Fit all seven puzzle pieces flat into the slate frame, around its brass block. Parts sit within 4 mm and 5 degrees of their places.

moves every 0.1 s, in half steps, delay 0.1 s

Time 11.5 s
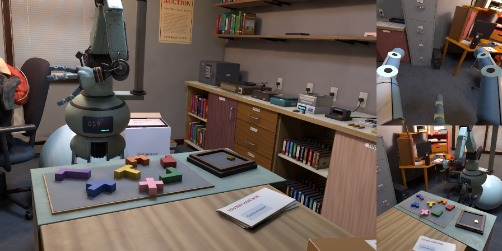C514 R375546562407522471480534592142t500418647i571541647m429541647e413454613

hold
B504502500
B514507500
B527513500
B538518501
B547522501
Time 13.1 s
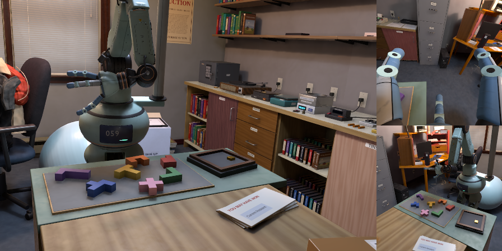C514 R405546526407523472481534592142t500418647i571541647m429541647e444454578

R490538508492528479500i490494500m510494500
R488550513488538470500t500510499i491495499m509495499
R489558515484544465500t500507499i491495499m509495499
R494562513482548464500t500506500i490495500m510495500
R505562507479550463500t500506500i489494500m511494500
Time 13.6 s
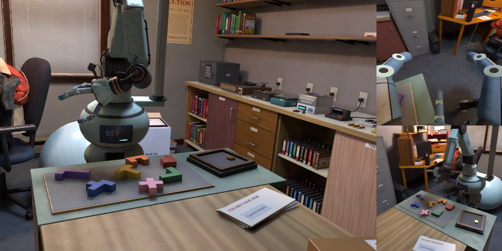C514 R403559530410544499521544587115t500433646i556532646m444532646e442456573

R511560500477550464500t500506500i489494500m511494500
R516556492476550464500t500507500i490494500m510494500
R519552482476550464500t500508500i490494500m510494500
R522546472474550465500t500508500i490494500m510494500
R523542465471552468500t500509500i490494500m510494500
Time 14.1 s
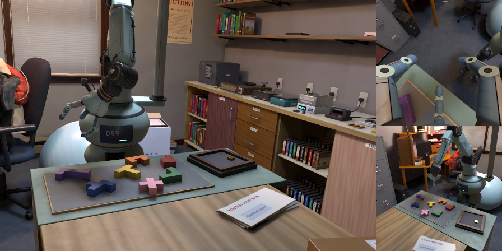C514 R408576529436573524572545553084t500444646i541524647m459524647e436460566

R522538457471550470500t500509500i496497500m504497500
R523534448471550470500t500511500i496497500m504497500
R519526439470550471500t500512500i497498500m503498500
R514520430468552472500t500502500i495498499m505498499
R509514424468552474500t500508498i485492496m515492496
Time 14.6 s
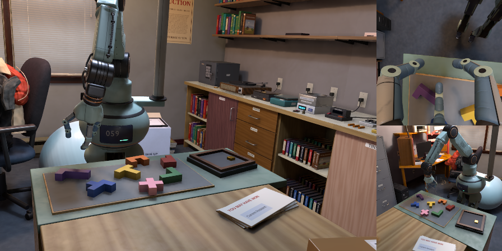C514 R415586515471593523596529500061t500460647i533519647m467519647e428464561

R503508419469552475500t500503499i496498499m504498499
R498502422470548477500t500512498i490494497m510494497
R492498430473540480500t500501501i507504502m493504502
R492496447480530486500
R493498466488518492500
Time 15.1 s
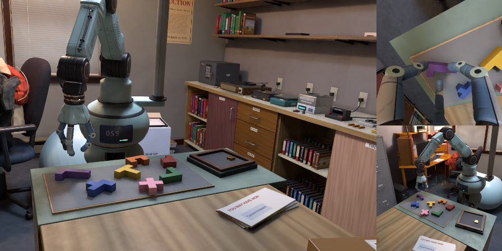C514 R415588494497600504589504454046t500467646i526515645m474515645e421467558

R498498484494510496500t500498501
R500500496
hold
hold
R501510502
R501522504
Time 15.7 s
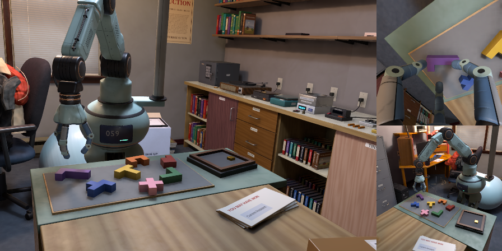C514 R415587491500600500585500448056t500464647i531518646m469518646e419467557

R503536503
R505544502
R503546503
R503542501
R500532500
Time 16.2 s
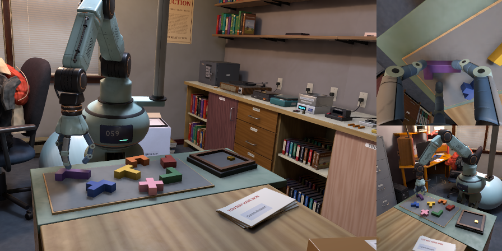C514 R416597492500600500585500448056t500464647i531518646m469518646e419472553

R500522500
R500510500
hold
R500500500
hold
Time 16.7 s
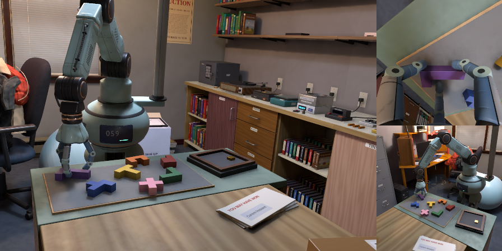C514 R416602492500600500585500448056t500464647i531518646m469518646e419475551

Rt500507500i495497500m505497500
Rt500513500i490494500m510494500
Rt500513500i490494500m510494500
Rt500506500i491494500m509494500
Rt500505500i496497500m504497500
Rt500502500i499500500m501499500
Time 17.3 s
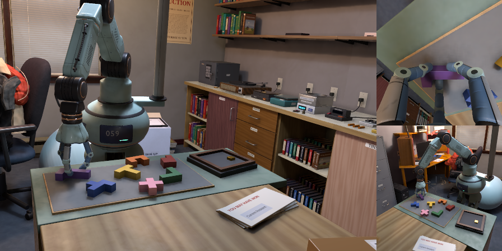C514 R416602492500600500585500448033t500476647i521512647m479512647e419475551

Rt500506498i496499498m505498498
Rt500508496i492496496m509495495
R500498500t500507497
R500484500t500507498i492496497m509493496
R501468502t500506498i493498498
R507450506500498500500
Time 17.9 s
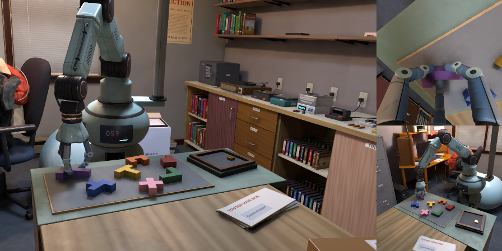C514 R416601492500600500585500448028t500479646i519510645m480513646e419474552

R520438512500496500500
R544446526500492500500
R569466540500490500500
R584482547500486500500
R588494550502484499500i494500498m508493496
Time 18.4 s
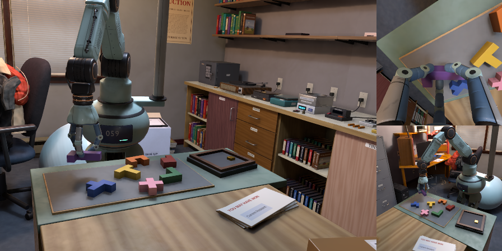C514 R425588497500600499588499453028t500480646i518510645m479513646e424464560

R590500551502484499500
R590500549500484500500
R587500548500482500500i494496498m509494497
R588500550502482499500
R587500548502482499500
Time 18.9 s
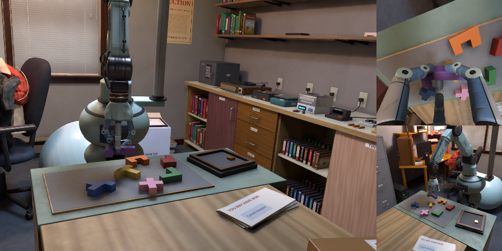C514 R450587511500600499594500467028t500480646i518510645m479513646e435459568

R589500547501480497500
R590500549501480497500
R588500550500480500500i494499498m509494496
R590500549500480500500
R590500549501480497500
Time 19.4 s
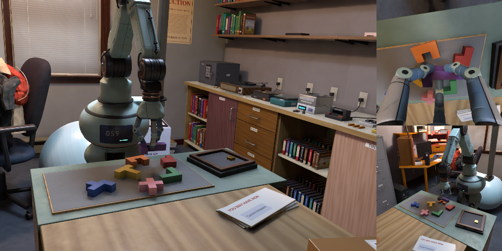C514 R474587524500600499599500485027t500480646i518508646m479513647e446457574

R588500550501480497500
R587498548500482500500
R587498548500484500500
R589500552502484499500
R588502550501486497500
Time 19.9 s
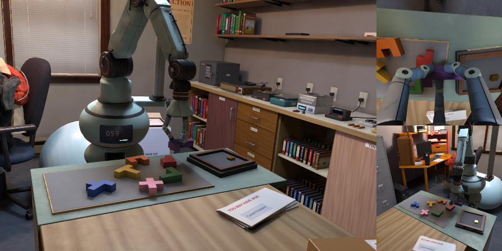C514 R498587538499600499600501503027t500480646i517509646m479513647e458458579

R584502547501488497500i494500498m508493496
R577504543502490499500
R565510535500492500500
R543518522i495498498m509494496
R521520511501498497500
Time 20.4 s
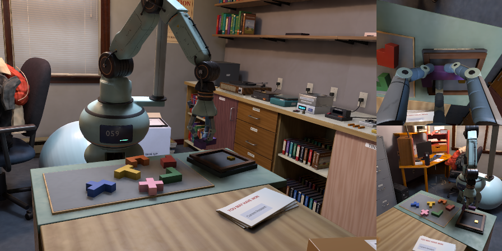C514 R520588550499600500599501514027t500480646i517509646m479512647e469463584

R506512504
hold
hold
hold
R499502498
R499506498498500501500
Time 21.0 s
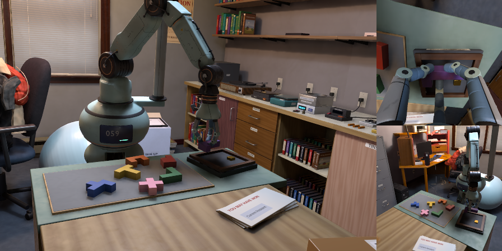C514 R523591552500600500599500515027t500480646i517509646m479513647e472465584

R497510499
R497510499498502501500
R497510499
R497510499497502499500
R497512499
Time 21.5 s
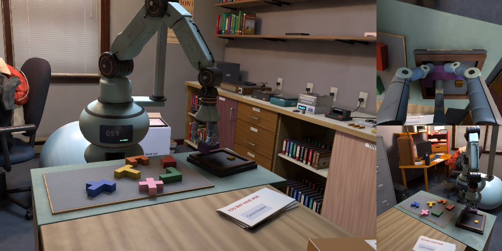C514 R522593551500600499599500514027t500480646i517509646m479513647e472466583

R497510499497502499500
R498510501
R498510501
R500512500
R500512500
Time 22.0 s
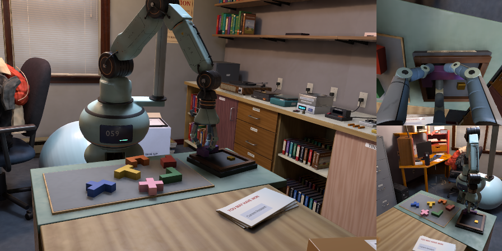C514 R522596551501600497599500513027t500480646i517509646m479513647e473467583

R498510501i494499497
R494508500
R494508500
R496510500
R498508501
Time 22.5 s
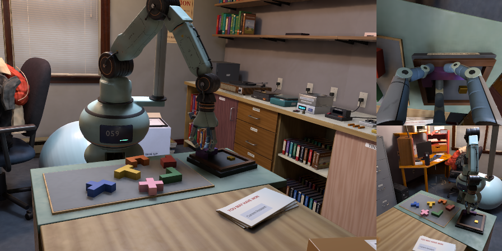C514 R521599551501600497599500513027t500480646i517509645m479513647e474468582

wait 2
Rt500504498i496499498m506494497
Rt500501499i499500499m502498499
Rt500499500i501501500m499500500
Rt500497500i503502500m498501500
Rt500495500i504503500m496502500
Rt500492501i506504501m496502500
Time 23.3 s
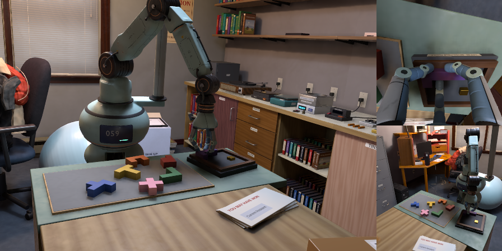C514 R521600551501600497599500513031t500478646i519510645m477514647e474468582

hold
Rt500495501m500499500
R500498500t500496501i502501501
R500484500t500496501i501501501
R499468496t500499500
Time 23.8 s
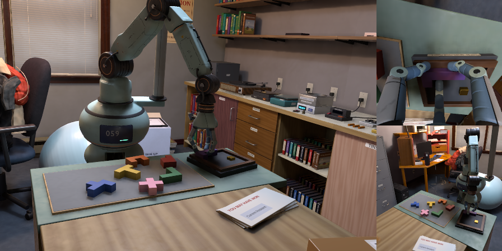C514 R520599551501600497599500513042t500471647i525514646m475515647e474468582

R488452479499502498500t500501500
R475446458496502495500
R461460433490502491500
R450478414487504488500
R445488408482504486500
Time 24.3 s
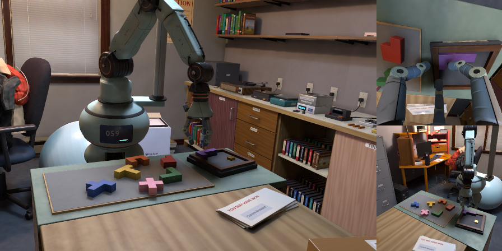C514 R514588540506600492599495511042t500471647i525514647m475514647e466462582

R447490407479504485500
R448492409480506488500
R448492409482506492500
R448496409491504499500
R449500406500506504500
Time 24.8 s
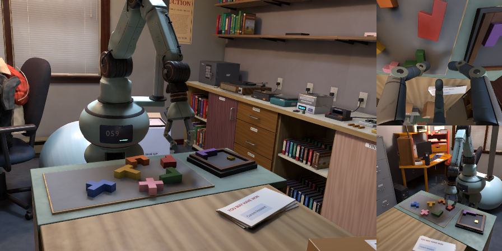C514 R500586514516596476599485508042t500471647i525514647m475514647e455460575

R450504404509506512500
R449506402518506514500
R449510402525504516500
R451512405525504516500
R454512415521504511500
